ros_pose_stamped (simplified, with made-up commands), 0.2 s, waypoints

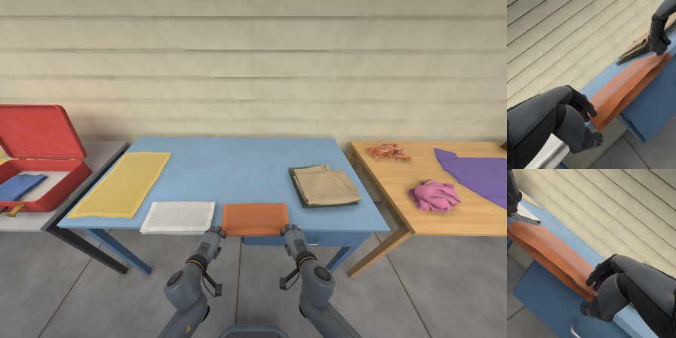R 429 -128 850, 44 7 -90, 89 14 44, 30, tips 17 23 124, 26 70 125, 6 70 125, -15 70 121. L 418 129 852, 45 -11 -89, -87 20 -46, 30, tips 17 -23 123, 26 -70 124, 6 -70 125, -15 -70 121. Base. Head 0 43. Camera 133 0 1508, 73 0 -68, 0 -100 0
right_pose: {position: {x: 0.4289, y: -0.1275, z: 0.8502}, orientation: {x: 0.632, y: 0.741, z: 0.172, w: 0.147}}
right_gripper: {position: 0.0302}
right_thumb: {thumb_x: 0.0170, thumb_y: 0.0233, thumb_z: 0.1235}
right_index: {index_x: 0.0256, index_y: 0.0700, index_z: 0.1246}
right_middle: {middle_x: 0.0056, middle_y: 0.0701, middle_z: 0.1246}
right_ring: {ring_x: -0.0147, ring_y: 0.0701, ring_z: 0.1208}
left_pose: {position: {x: 0.4183, y: 0.1291, z: 0.8523}, orientation: {x: -0.605, y: 0.760, z: -0.186, w: 0.145}}
left_gripper: {position: 0.0300}
left_thumb: {thumb_x: 0.0170, thumb_y: -0.0234, thumb_z: 0.1234}
left_index: {index_x: 0.0256, index_y: -0.0696, index_z: 0.1242}
left_middle: {middle_x: 0.0056, middle_y: -0.0701, middle_z: 0.1247}
left_ring: {ring_x: -0.0147, ring_y: -0.0705, ring_z: 0.1207}
base: {forward: 0.0000, left: 0.0000, turn_left: 0.000}
head: {pan: 0.000, tilt: 0.750}

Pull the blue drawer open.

right_pose: {position: {x: 0.4176, y: -0.1344, z: 0.8959}, orientation: {x: 0.636, y: 0.745, z: 0.151, w: 0.128}}
right_gripper: {position: 0.0306}
right_thumb: {thumb_x: 0.0170, thumb_y: 0.0234, thumb_z: 0.1235}
right_index: {index_x: 0.0257, index_y: 0.0714, index_z: 0.1242}
right_middle: {middle_x: 0.0056, middle_y: 0.0696, middle_z: 0.1246}
right_ring: {ring_x: -0.0142, ring_y: 0.0702, ring_z: 0.1208}
left_pose: {position: {x: 0.4064, y: 0.1350, z: 0.8972}, orientation: {x: -0.610, y: 0.765, z: -0.166, w: 0.125}}
left_gripper: {position: 0.0309}
left_thumb: {thumb_x: 0.0169, thumb_y: -0.0230, thumb_z: 0.1234}
left_index: {index_x: 0.0257, index_y: -0.0695, index_z: 0.1243}
left_middle: {middle_x: 0.0056, middle_y: -0.0704, middle_z: 0.1242}
left_ring: {ring_x: -0.0151, ring_y: -0.0705, ring_z: 0.1206}
